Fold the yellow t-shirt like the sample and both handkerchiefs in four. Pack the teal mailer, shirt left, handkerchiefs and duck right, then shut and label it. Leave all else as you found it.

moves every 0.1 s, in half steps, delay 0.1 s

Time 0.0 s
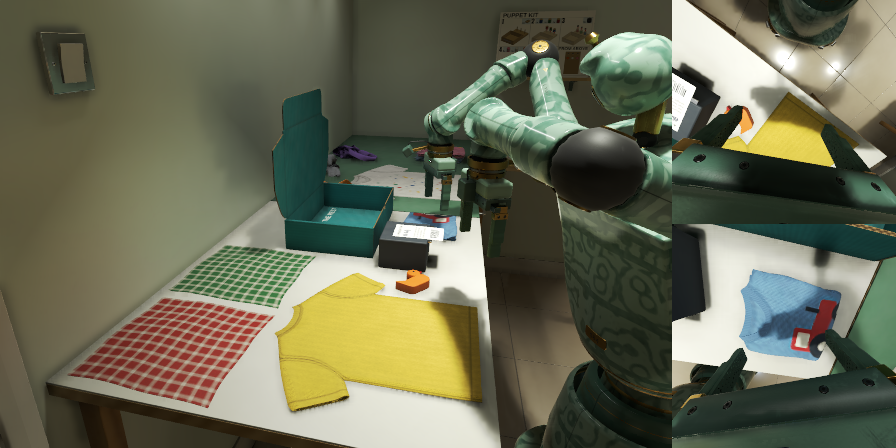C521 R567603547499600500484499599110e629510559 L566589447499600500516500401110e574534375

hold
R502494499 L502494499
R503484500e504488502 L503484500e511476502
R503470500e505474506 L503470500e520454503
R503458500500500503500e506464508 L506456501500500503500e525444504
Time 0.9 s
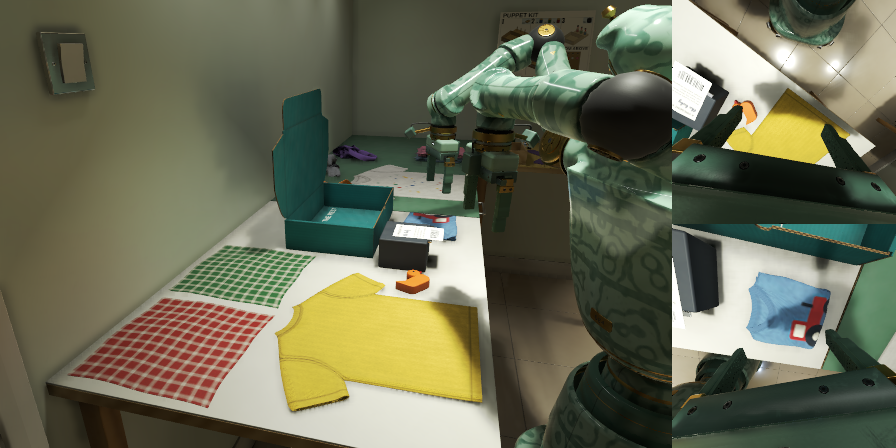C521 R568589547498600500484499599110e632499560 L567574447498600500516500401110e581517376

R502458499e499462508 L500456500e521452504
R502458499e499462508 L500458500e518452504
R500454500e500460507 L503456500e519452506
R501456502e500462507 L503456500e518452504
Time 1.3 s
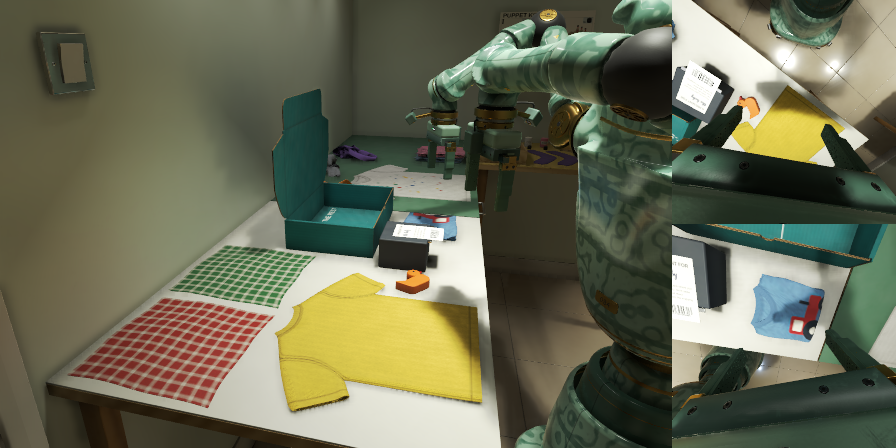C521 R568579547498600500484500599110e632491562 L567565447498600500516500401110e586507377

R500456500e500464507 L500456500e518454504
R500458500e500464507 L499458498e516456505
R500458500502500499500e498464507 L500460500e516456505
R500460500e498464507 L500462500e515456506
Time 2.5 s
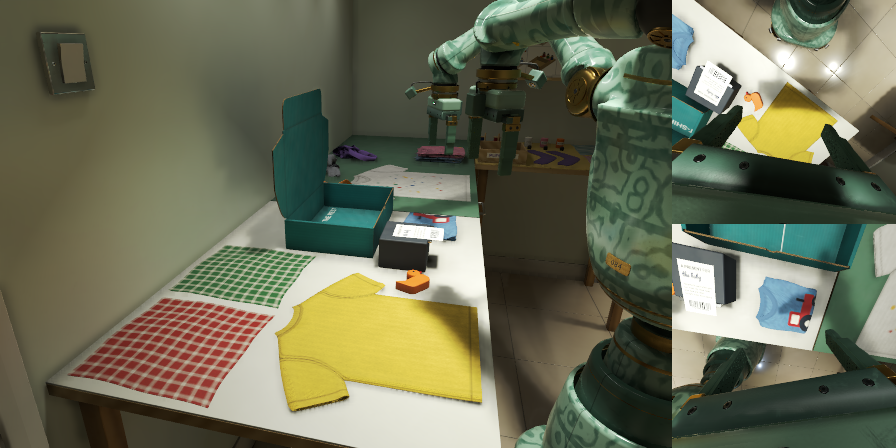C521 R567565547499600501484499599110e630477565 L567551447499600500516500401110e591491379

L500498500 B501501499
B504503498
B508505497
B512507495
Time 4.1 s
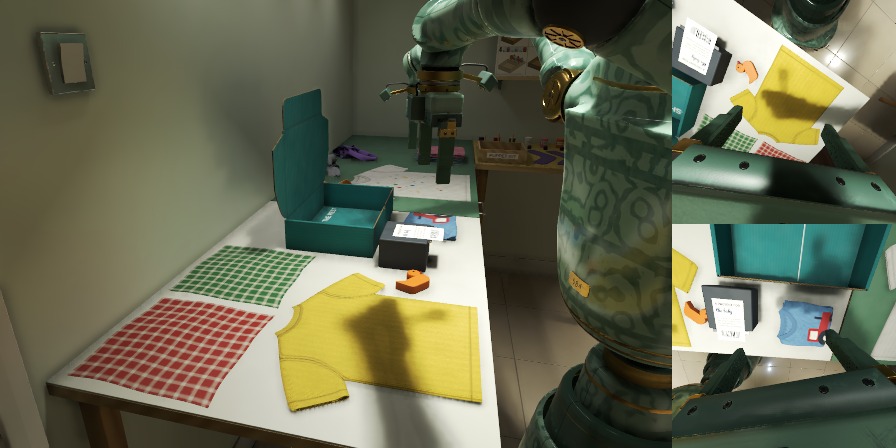C521 R547565532499600501495499600110e613477544 L536551433499600500505500400110e555491363

B525516488
B522515489
B520513491
B517511493
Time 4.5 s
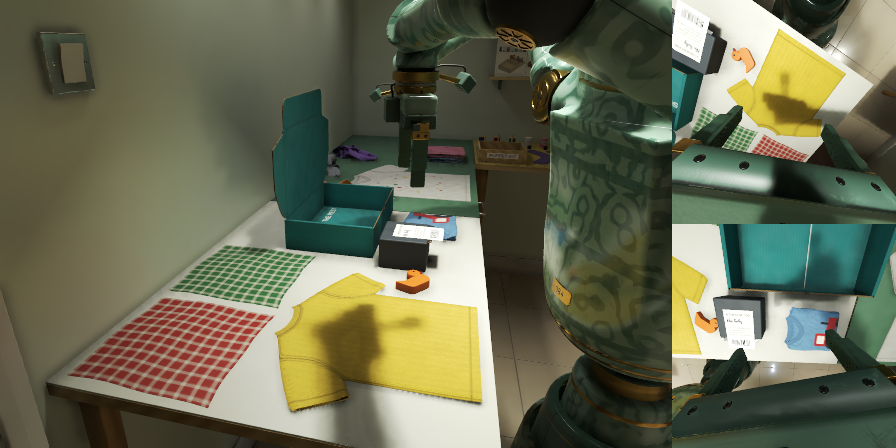C521 R543565529499600501497499600110e607477538 L528551430499600500503500400110e543491359

B513509494
B510506495
B507504497
hold
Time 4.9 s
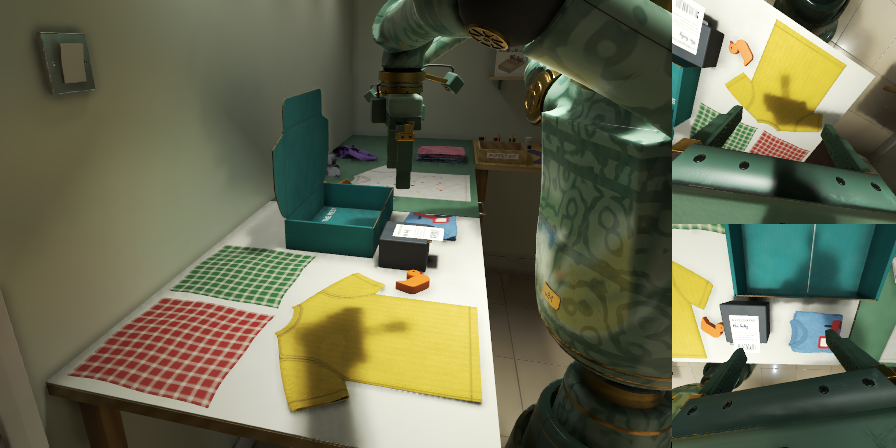C521 R540565527499600501499499600110e605477535 L524551428499600500501501400110e538491357

hold
hold
hold
hold
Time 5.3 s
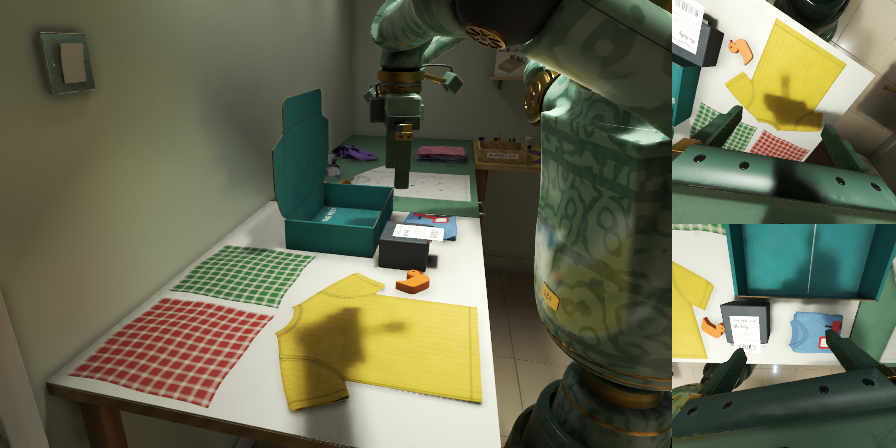C521 R540565527499600501499499600110e604477535 L524551428499600500501500400110e538491357

hold
hold
hold
Re510530523
R502500499e520560543
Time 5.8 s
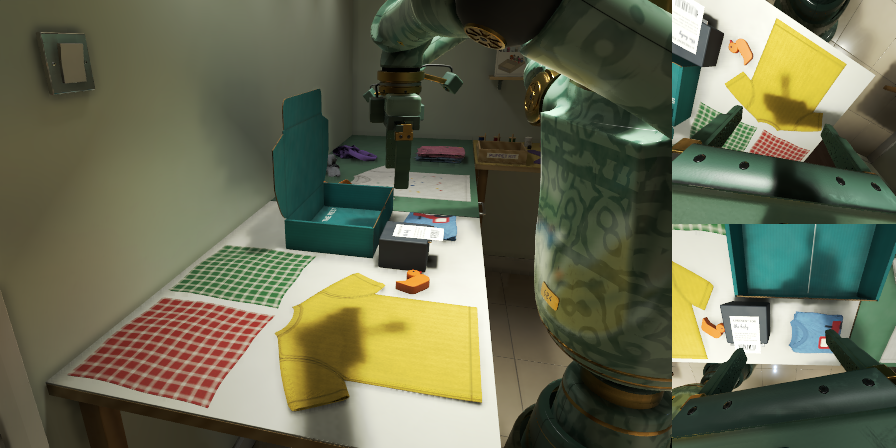C521 R540565527499600501499499600110e605480536 L524551428499600501501501400110e538491357

Re519576548
R499500498e512578543
Re508578537
Re504580532
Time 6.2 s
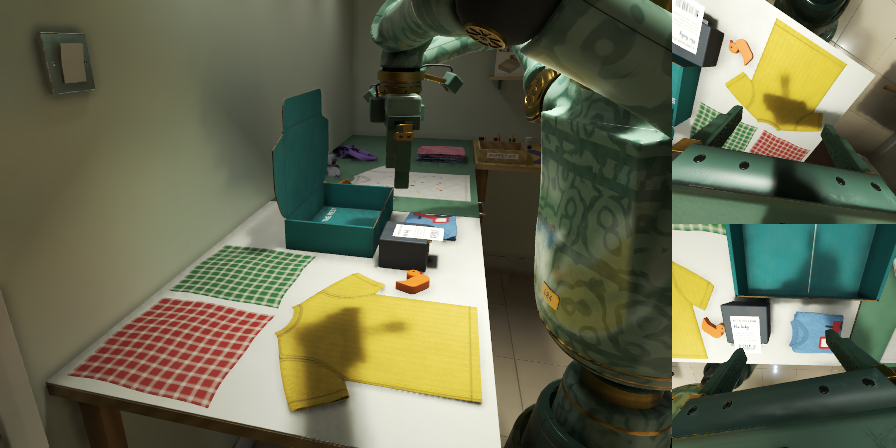C521 R540565527499600500499500600110e609496546 L524551428499600501501501400110e538491357

R502502499e500578527
R502502499502498499500e496572521
Re494560515
Re493552510
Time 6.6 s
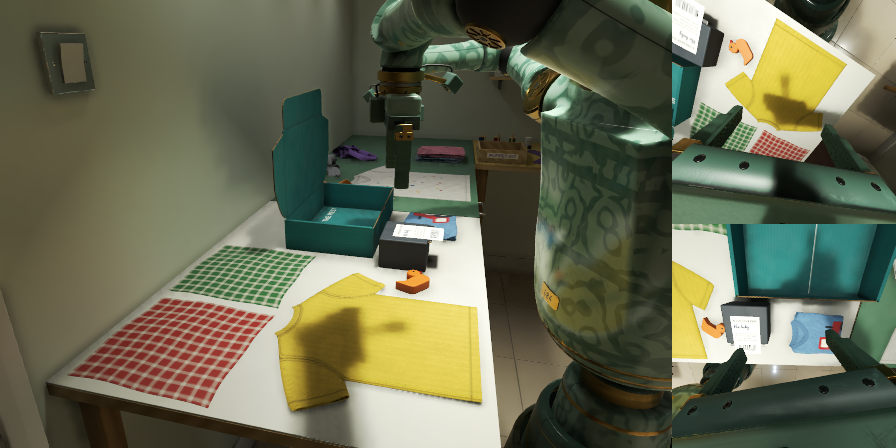C521 R540565527499600501499499600110e609511550 L524551428499600500501501400110e538491357

Re493544508
R502500499e495540506
Re492530503
Re495528504
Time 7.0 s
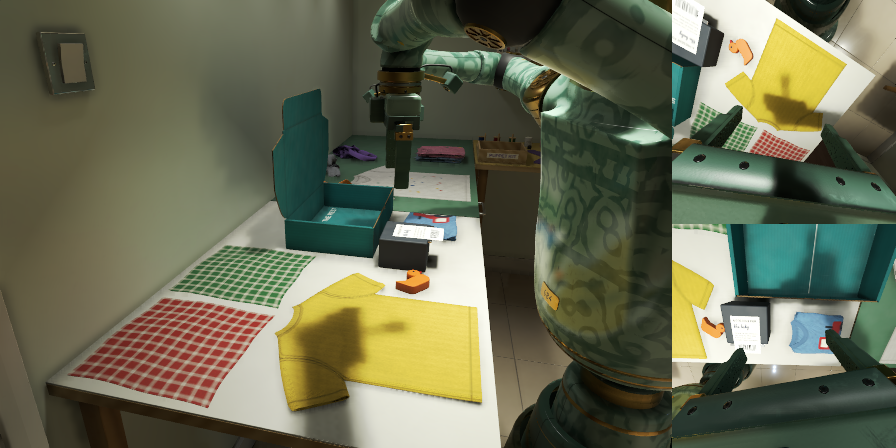C521 R540565527499600501499499600110e608519552 L524551428499600501501501400110e538491357

hold
Re495520504
R502500499
R499498498e494516502
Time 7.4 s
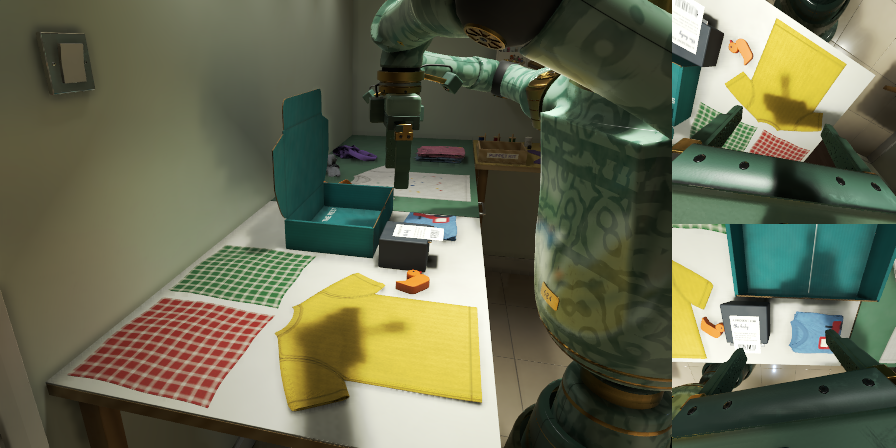C521 R540565527499600501499499600110e607523552 L524551428499600500501501400110e538491357

Re496518501 Le498502501
hold
Re497512500 Le499498498
R502500499
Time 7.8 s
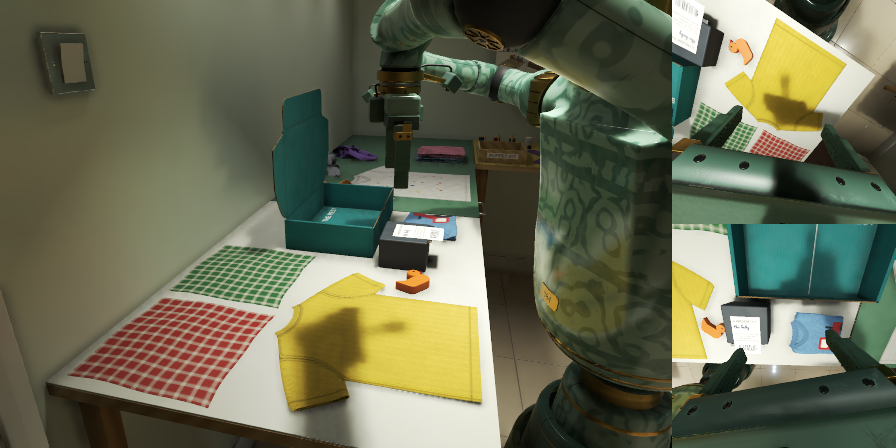C521 R540565527499600501499499600110e606526552 L524551428499600500501500400110e538491357

hold
hold
hold
R502498499498498501500
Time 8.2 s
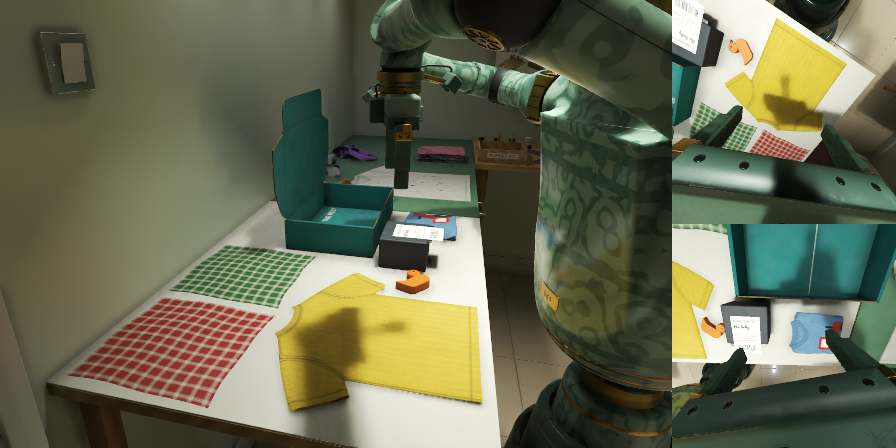C521 R540565527499600501499499600110e606526552 L524551428499600500501500400110e538491357

R499500496 L502500499500498500500
R497500492500494500500 L502502496500494500497
R494500485500490500500 L504506489500490500500
R489500478500484500495 L506508485500486500494
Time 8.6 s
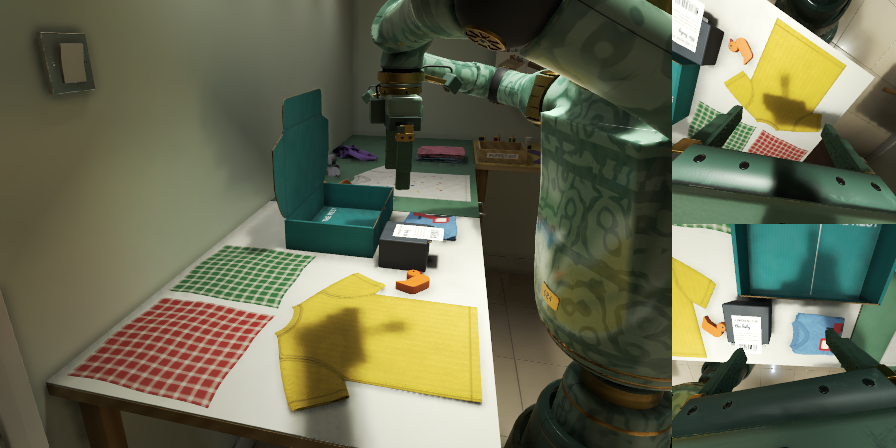C521 R538566525499600501493499600110e605526552 L524552427499600500506501400104e538491356

R486502471500478500500 L507512482500480500500
R484502465500474500494 L508516477500474500496
R480504460500470500500 L510518473500470500500
R476504455500466500497 L510518473500468500496
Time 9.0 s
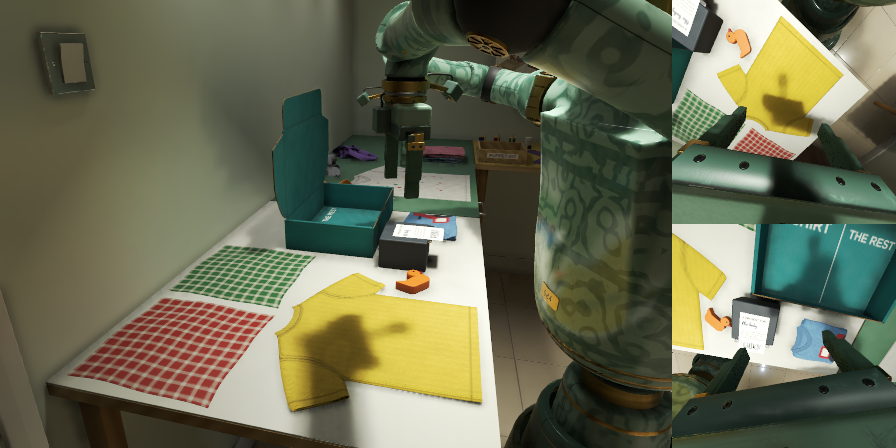C521 R534567517499600501473499596099e598525552 L526556422499600501526501403096e537493351

R477504452500466500500 L511520474499468498500
R478504454500466500497 L510520473499466498496
R478506454499466498500e454490492 L511520474500466500500
R478506454499466498497e454486489 L511520474500468500495
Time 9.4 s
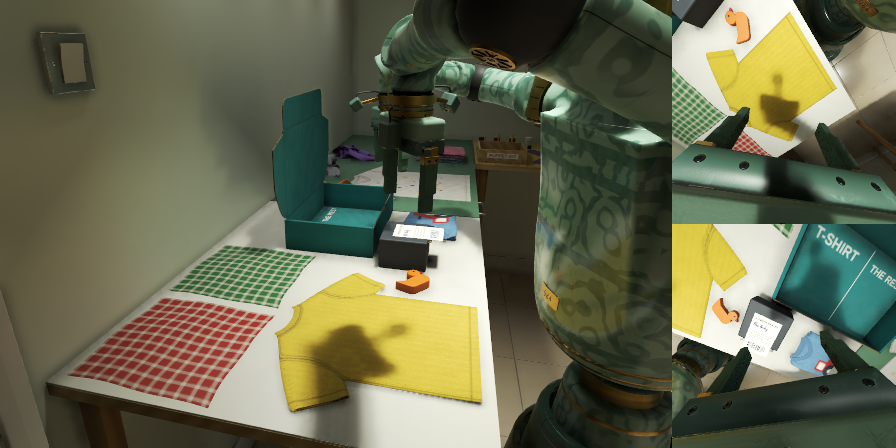C521 R530568508500600500453500588096e588524550 L528559417499600500546501411092e536495346

R477506452498466501500 L511520474500468500500
R477508452498464501497 L511520474500468500496
R480508453500464500500 L512520476500468500500
R480508453500466500497 L510520477499468498496
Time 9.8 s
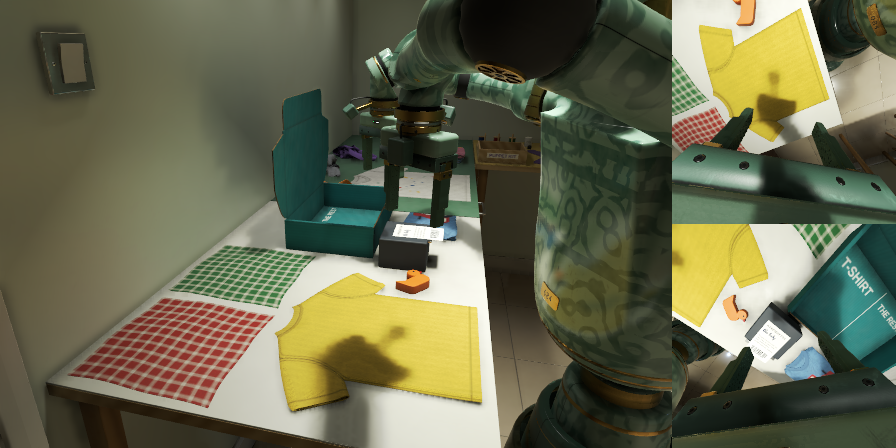C521 R525570498500600500431500573090e578522547 L530564412499600500566501424083e536497341

R480508453498468501500 L510518477499466498500
R480510453498466501497 L510520477500466500496
R481510452500466500500 L512520479500468500500
R480508450500466500497 L512520479500468500496
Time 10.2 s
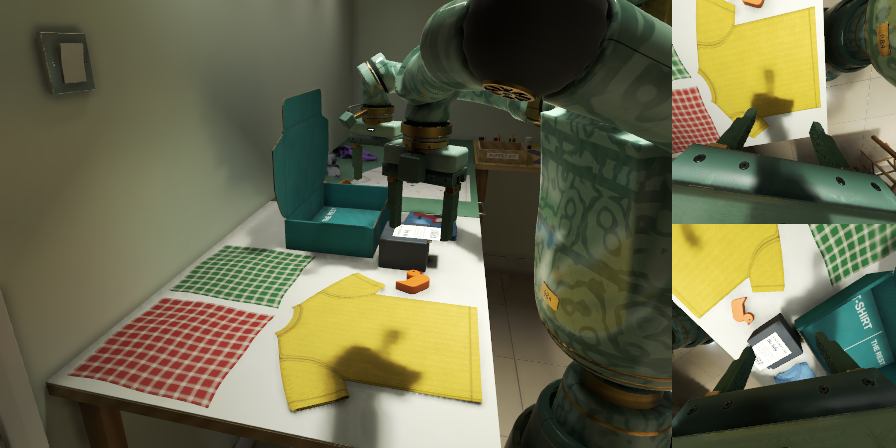C521 R520572488500600500416500554084e568522542 L532568408500600500582501443075e536500336

R481510452500466500500 L512520479500468500500
R481510452498466501497 L510520480500468500496
R483510450498466501500 L511520482499468498500
R483510450500464500497 L512520483499466498496
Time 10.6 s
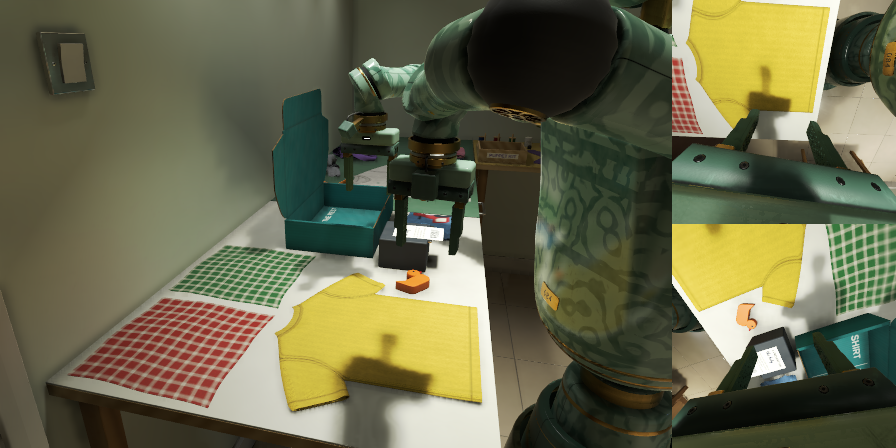C521 R516574478500600500405500531078e559523536 L534573403500600500593500464067e536503332

R484512449500464500500 L512522483500466500500
R484512449500466500497 L512522483500468500496
R486512451500466500500 L511520484500468500500
R486512451498466501497 L512520486500470500500
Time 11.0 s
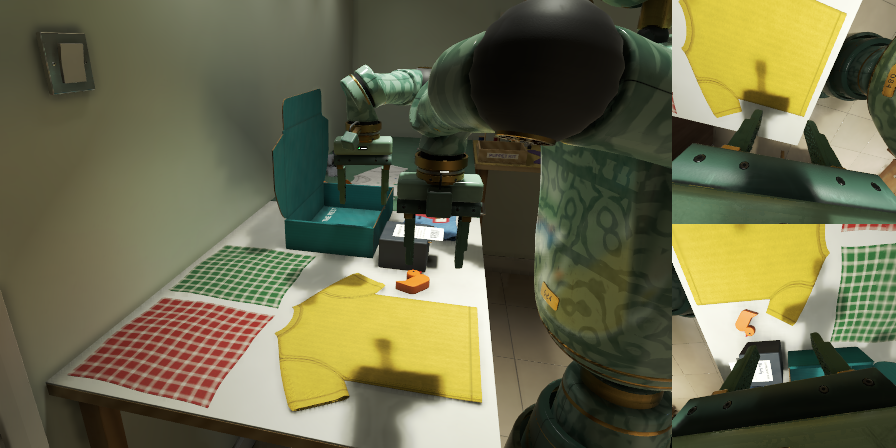C521 R512577466501600500400501502069e550526528 L536578400500600500600500491059e536507329

R487512450498466501500 L514522485500470500500
R487512447501464502496 L514520485500470500495
R486512445502464503500 L514520485498472501500
R487514442500462503497 L515522486497472500500
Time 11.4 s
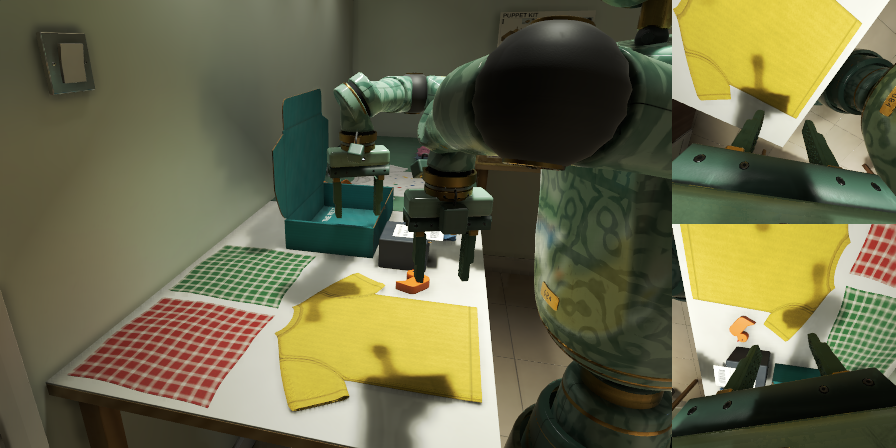C521 R510580456500600501402500479065e543528519 L538582397500600500600500510054e536511326

R487514442500462503500 L515522486500472500500
R485514441502462503497 L515520486500472500495
R487516437502462503500 L516520485500472500500
R487516437501462504496 L516522485500472500497
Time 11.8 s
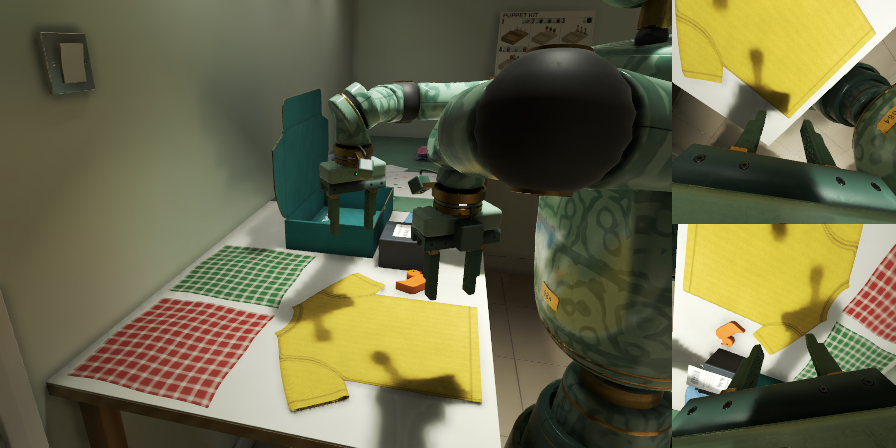C521 R506584441498600502414499450055e536532508 L542588393500600500595500533046e536515324

R486518438500462503500 L515522486500472500500
R485518436500462503497 L516522488500472500500
R486518435501464504500 L516522488500472500500
R488518434502462503497 L515522486500472500495
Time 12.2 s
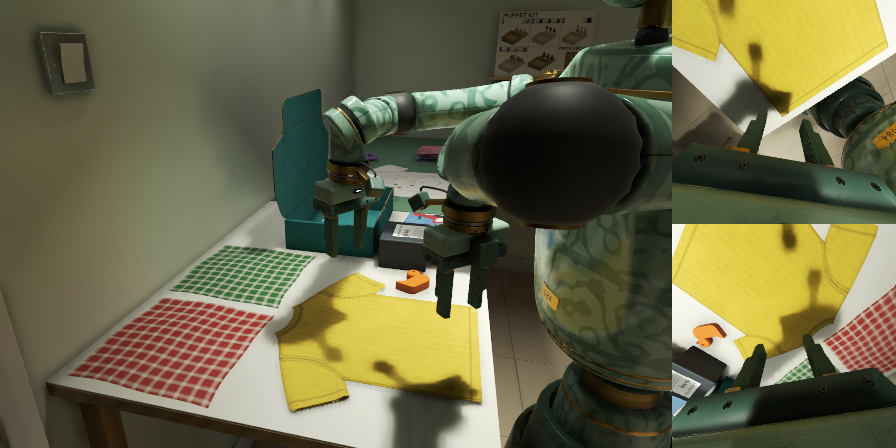C521 R503587429496600502428498431052e532537496 L544592391500600500587500549046e536519321

R487520437502462503500 L515522486500472500500
R486522438501462504497 L514522489500472500500
R486520438501462504500 L513522490500472500500
R487520440501462504496 L513520490500472500495
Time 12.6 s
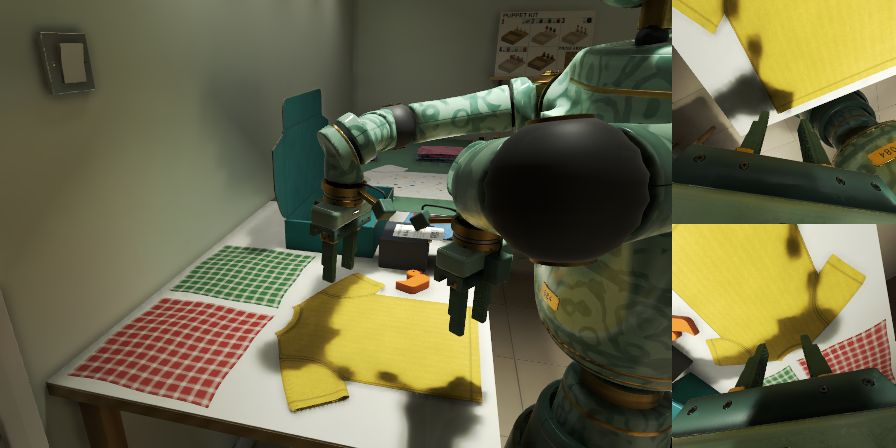C521 R500592416494600502450498413046e530542482 L547597389500600500575500566041e537524319

R488522441501462504500 L513520490500472500500
R488524444500462503497 L511522492498472501500
R487522447500462503500 L510522493497472500500
R488522451501462504497 L510522493499472498495
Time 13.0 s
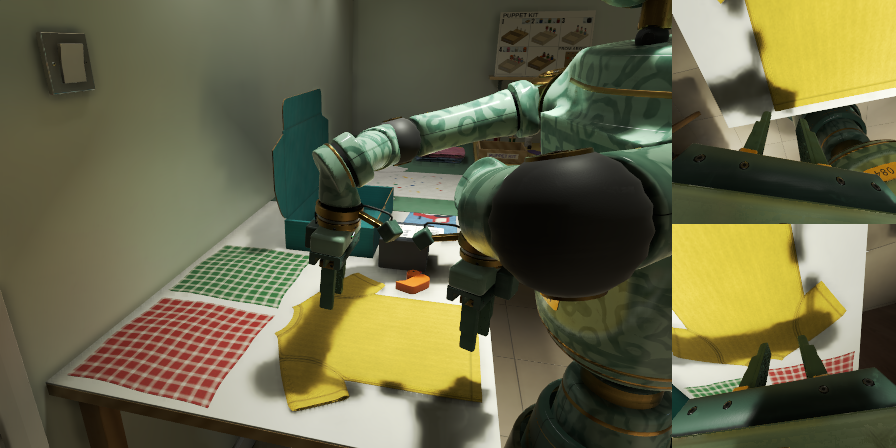C521 R498597403491600500480499402036e531547470 L550602387500600500557500582031e538529317

R490522453501462504500 L508522494500472500500
R490524457501462504496 L506522495501472502497
R491524462501462504500 L504520499500472500500
R492524466502464503500 L504520499500472500500
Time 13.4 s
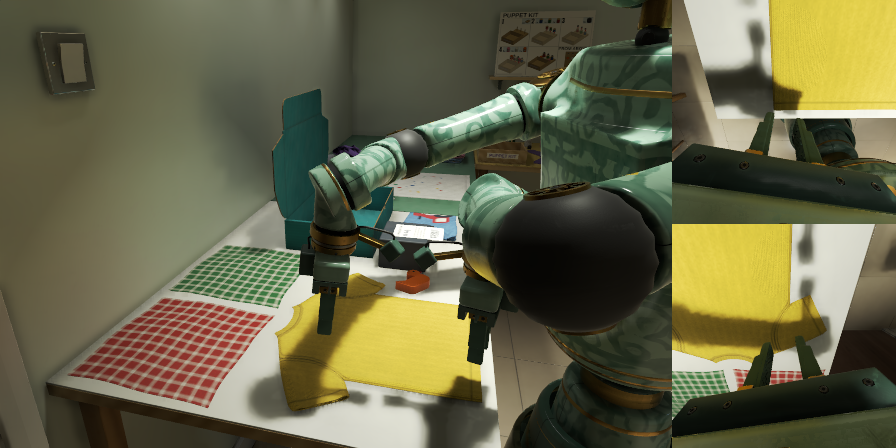C521 R496603394489599499508500400032e533551461 L551607386500600500539500592028e539535316

R493524470501466502500 L503520500500480500500
R494524475500470503500 L502522499500488500500
R493526478500480503500 L500522500500492500500
R494526479500488503497 L501520502500494500500
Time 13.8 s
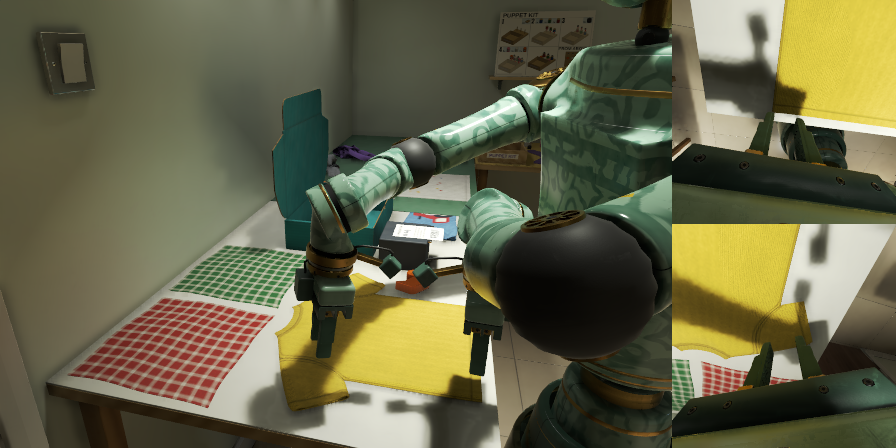C521 R494608389489599498525501403032e535553454 L551611386500600500531500595028e540539316

R495528484498492501497 L501520502500494500500
R496530485498494501497 L503520500500496500500
R496528488500494500497 L502518499500496500500
R497526490501494502500 L500516500501496502500
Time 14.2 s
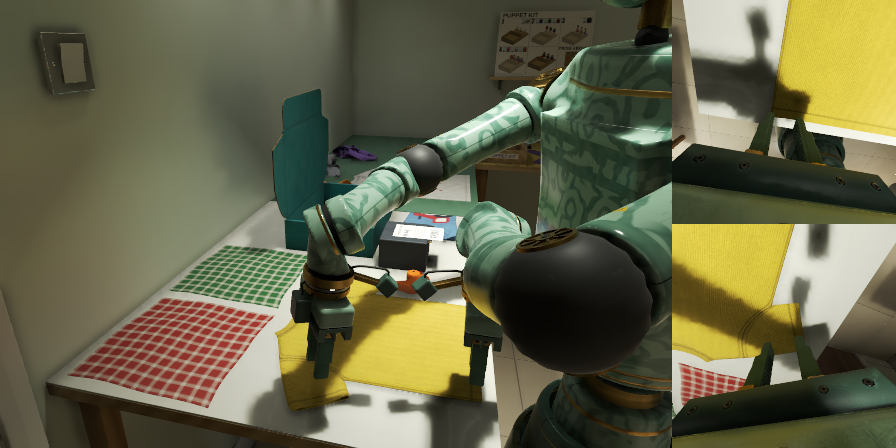C521 R493614386489599497530501405029e538555449 L551616386501600500528500596028e540542316

R498522491 L500514500501496502500
R498516494498496501500 L500512500500496500500e498502504
R500510497 Le498498504
R500506497 L501502502
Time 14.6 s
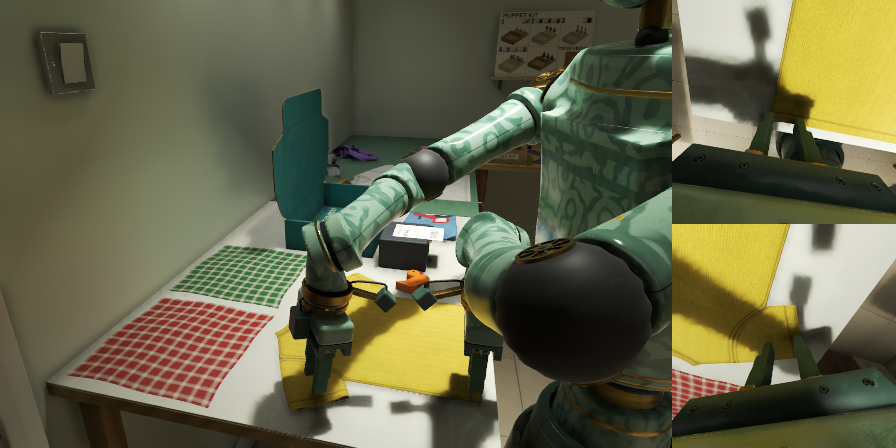C521 R493618384489599496533500406029e539556447 L551618385500600500525500597028e540543317

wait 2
L500500500
hold
R501500502
R501506502 L500508500
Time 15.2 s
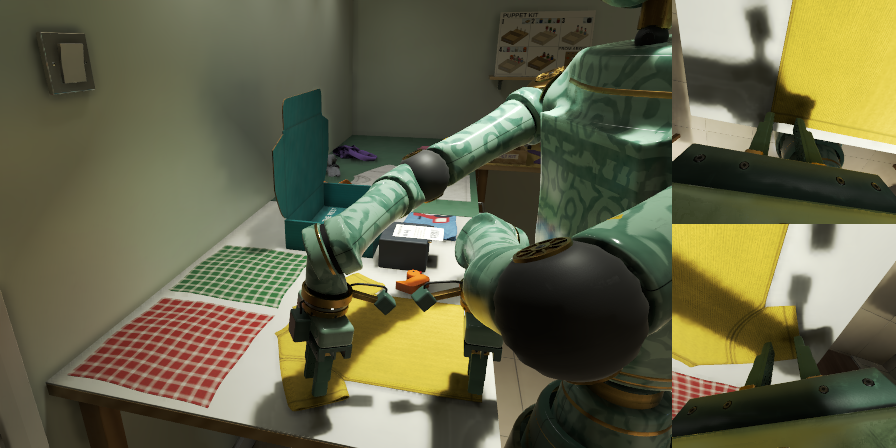C521 R493619384488599496533500406029e539556446 L551618386500600500525500597028e540543317

R500510503 L501514502
R498510501 L501518502
R500506500 L501518502
L500512500
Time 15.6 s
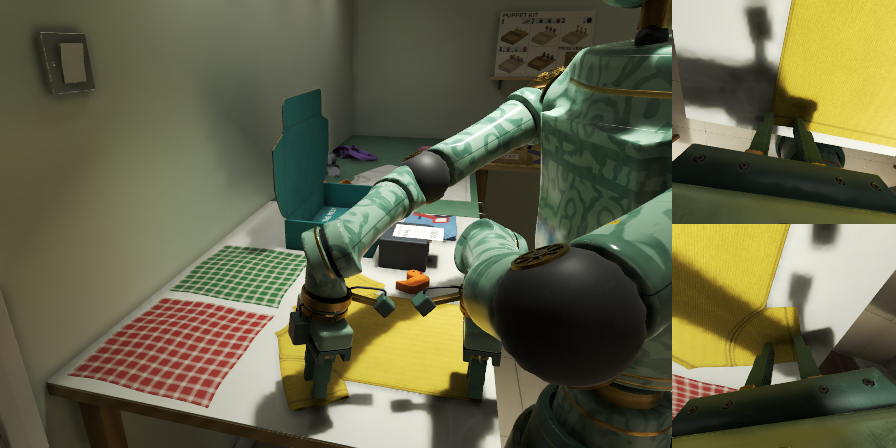C521 R493621384488599496533500406029e540557446 L551622386501600500525500597028e541546317

R501500502 L500506500
L500504500
hold
R500502500 L500504500
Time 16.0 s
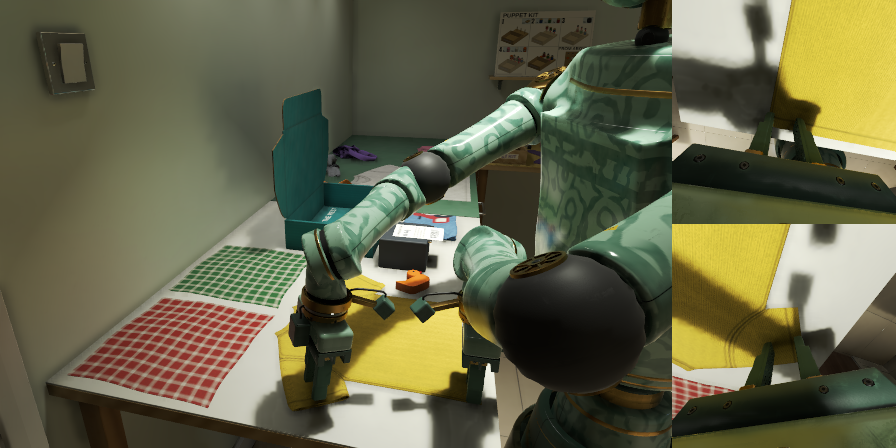C521 R493621385488599496533500406029e540557446 L551623386500600500525500597028e541546317

hold
hold
R500500500
R500502500
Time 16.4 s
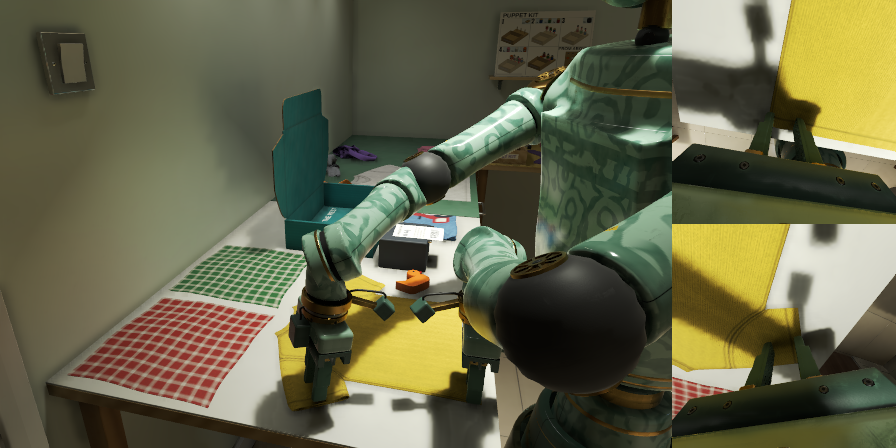C521 R493621384488599496533500406029e540557446 L551623386500600500525500597028e541546317

R500502500500500500497 L501504502498500501495
R501500502
R501500504500500500495 L502504503500500500495
R499500506 L502504503
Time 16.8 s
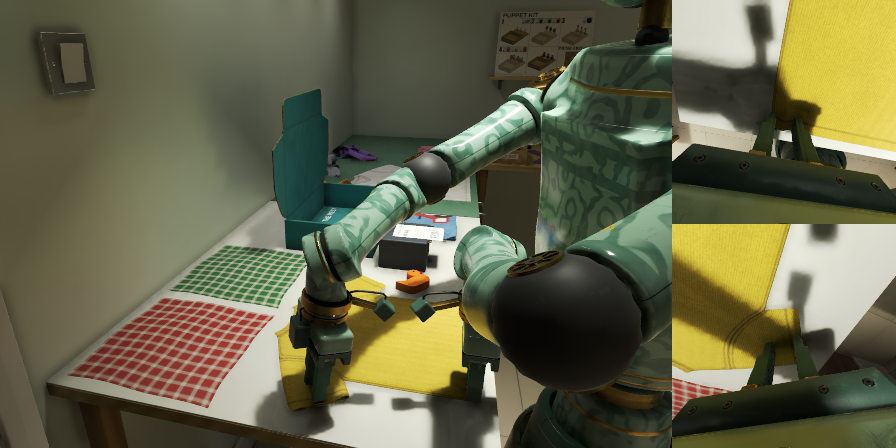C521 R493622385488599496533500406023e540557446 L551623386500600500525500597019e540546318

R498502504500500500496 L502504503500500500497
L501504504
R500500503500500500496 L501504504500500500497
R499500506 L502504506
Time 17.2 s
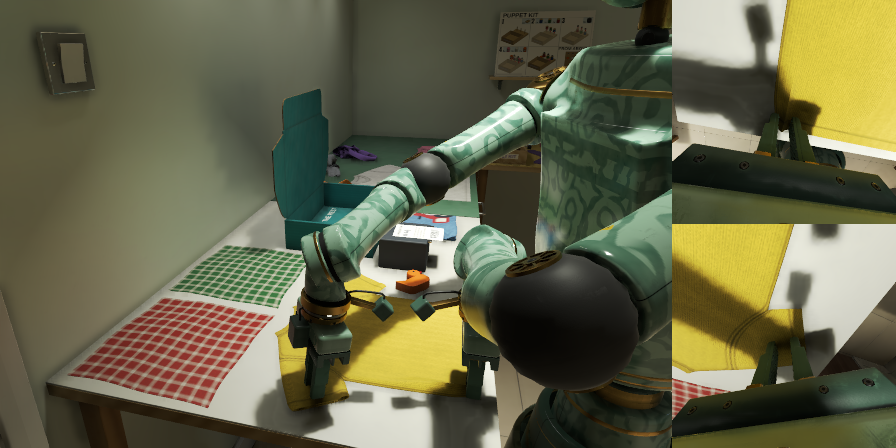C521 R493622385488599496533500406015e540557447 L551623387500600500525500597013e540547318

R499502506500500500496 L504504505500500500496
R499502506 L504504505
R498500504500500500497 L502504503500500500497
R498500504 L502504503
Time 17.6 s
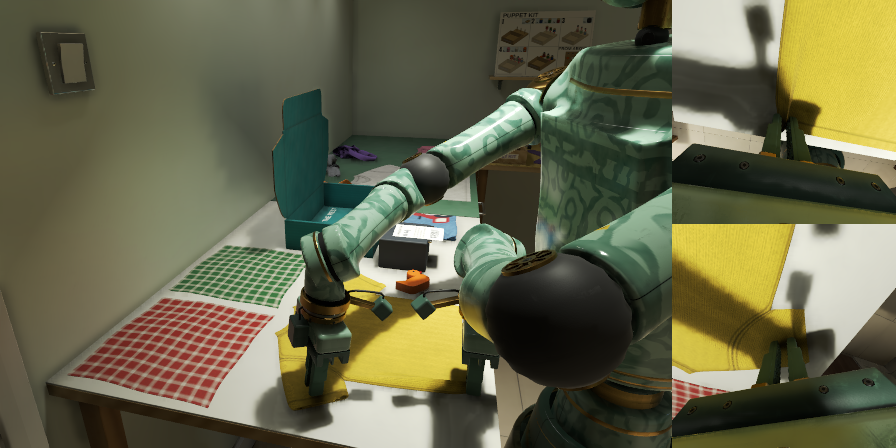C521 R492622387488599496533500406005e539558448 L551623388500600500525500597005e540547319

R499502506500500500497 L502504503
L502504503
R500500503 L502504503
R500502503 L502504503
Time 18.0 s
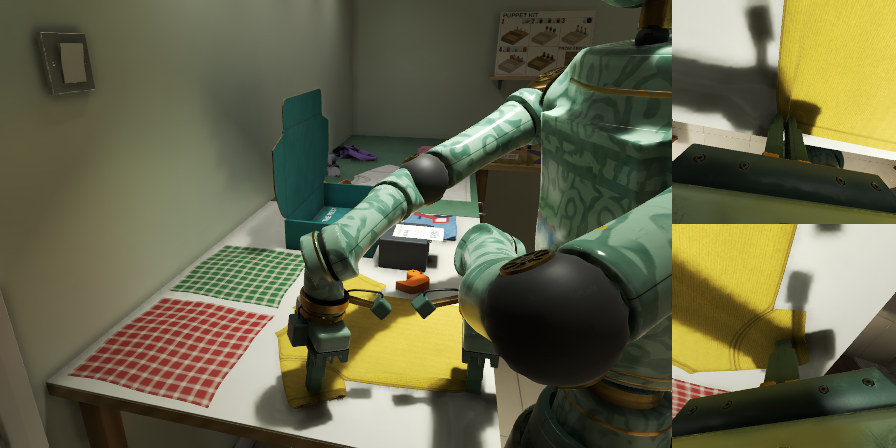C521 R492623387488599496533500406000e539558448 L551623388500600500525500597005e540547320

hold
hold
hold
R500502500
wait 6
R500504500
hold
R501502502
hold
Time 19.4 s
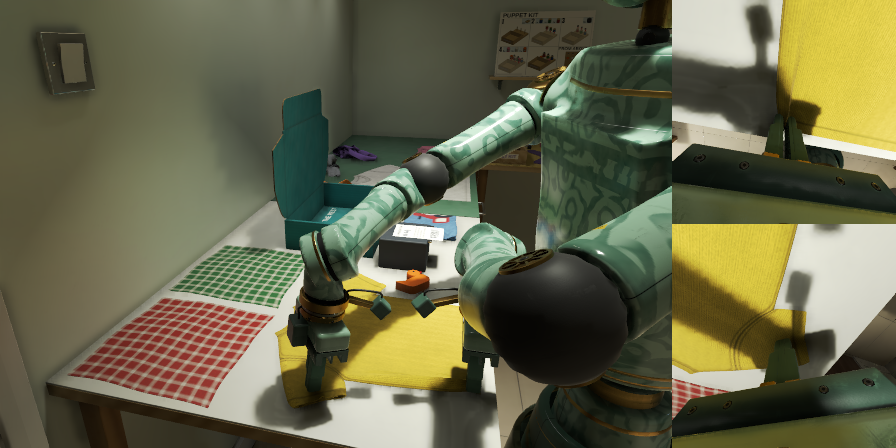C521 R492623387488599496533500406000e539558448 L551623389500600500525500597005e540547320

hold
hold
hold
hold
hold
R500504500
hold
R500502500
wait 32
R500496500502500499500
R502490499502500496516
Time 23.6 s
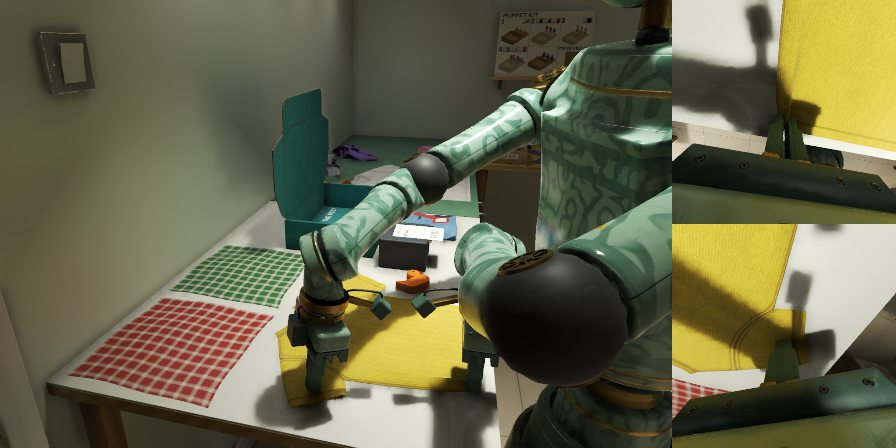C521 R492623387489599497533501406000e539558448 L551623389500600500525500597005e540547320

R501488494501500494500
R501488492501502492519
R503492488503500490500
R503498488504500492500
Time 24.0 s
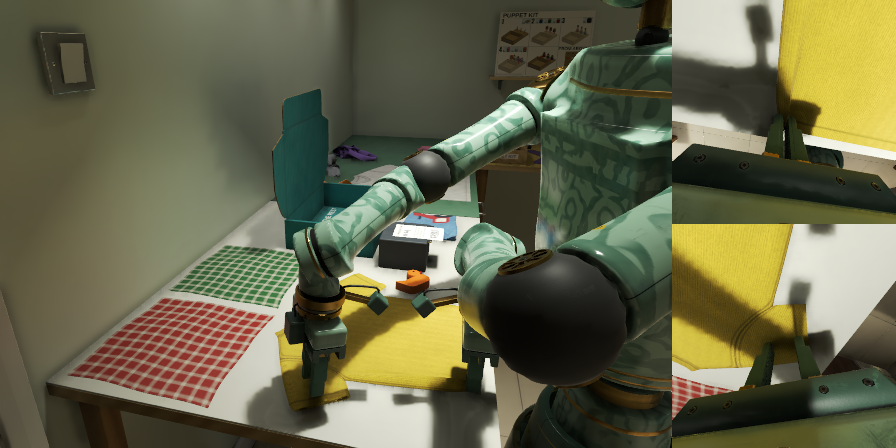C521 R492621386495600498533500406032e540555442 L551623389500600500525500597005e540547320

R503502490504500495500
R502502496
R502502499500500500500
hold
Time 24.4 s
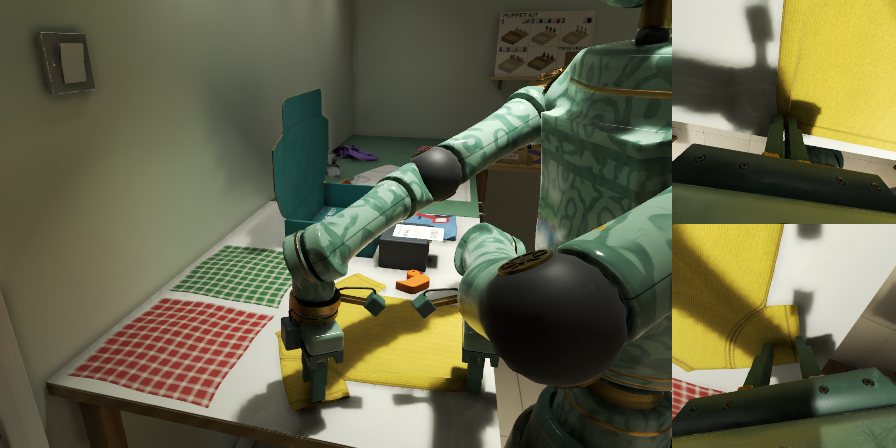C521 R493621384497600500533501406032e542553438 L551623389500600500525500597005e540547320

hold
hold
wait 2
R500504500
R500508500
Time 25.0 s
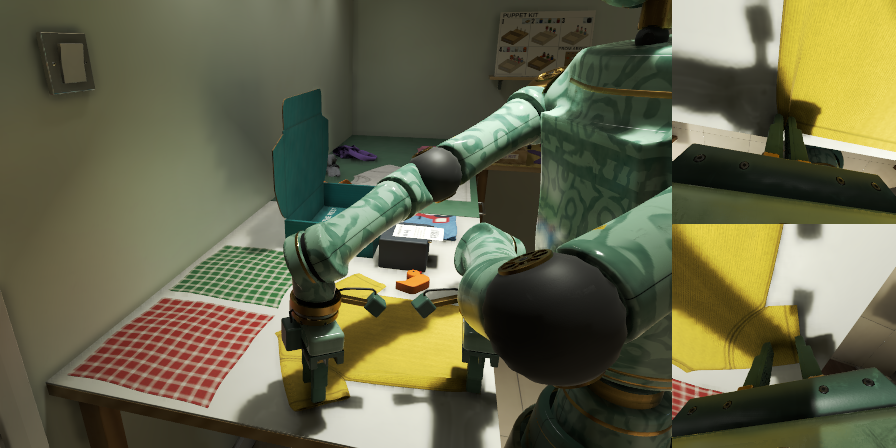C521 R493622384497600500533500406032e542553437 L551623389500600500525500597005e540547320

hold
R501502502
R501502502
R500504500
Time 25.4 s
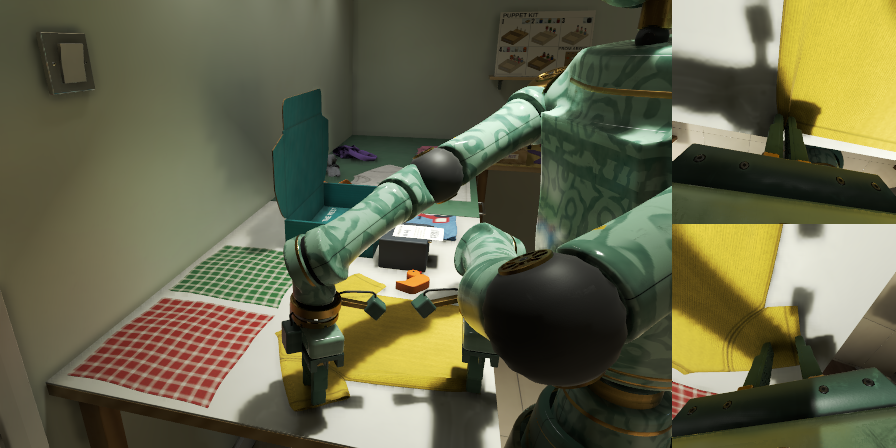C521 R493623385497600500533500406032e542553437 L551623389500600500525500597005e540547320

hold
R500504500
hold
hold
